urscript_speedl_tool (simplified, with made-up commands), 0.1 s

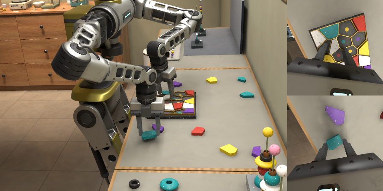R -21 625 1116, 1 100 0, 99 -1 -14, 49. L 53 611 1421, 15 97 21, 80 0 -60, 50. Base. Camera 661, -3 40 92, 100 7 0

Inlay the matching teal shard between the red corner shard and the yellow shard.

right: speedl(in_tool([0.095, 0.021, -0.069, -0.01, 0.02, -1.25]), a=5)
right: rq_move(160)
left: speedl(in_tool([0.086, -0.027, -0.028, 0.23, -0.08, -1.00]), a=5)
left: rq_move(109)
set_base([0.000, 0.000, 0.00])
